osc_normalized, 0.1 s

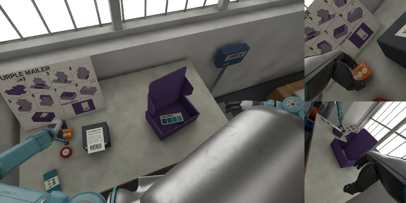R 413 -331 159, 12 22 -97, 46 85 26, 66, tips 15 6 125, 21 87 126, 4 87 125. L 430 506 24, 2 0 -100, -99 -11 -2, 47, tips 15 -13 124, 21 -74 125, 4 -75 126. Base. Camera 71 128 881, 52 -8 -85, -9 -100 5

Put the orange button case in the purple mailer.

[0.000, 0.000, 0.000, 0.000, 0.000, 0.000, -0.38, 0.000, 0.000, 0.000, 0.000, 0.000, 0.000, 0.000, 0.000, 0.000, 0.002, -0.003, 0.106, 0.004, -0.006, -0.001, 0.34, 0.000, 0.000, 0.000, 0.000, 0.000, 0.000, 0.000, 0.000, 0.000, 0.000, 0.000, 0.000]
